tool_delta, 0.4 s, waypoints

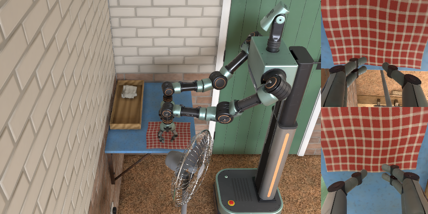R 37 1449 1687, 0 100 0, -100 0 2, 32, tips 0 -25 145, 12 24 146, -12 24 146. L 32 1449 1483, 0 100 0, 100 0 -2, 34, tips 0 26 146, 12 -25 147, -12 -25 146. Base. Camera 2322, 0 63 78, 100 1 0

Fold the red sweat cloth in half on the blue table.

R500501518499500501502t500499500i500500500m500501500 L499500518t500500500i500500500m500500500 B500500500
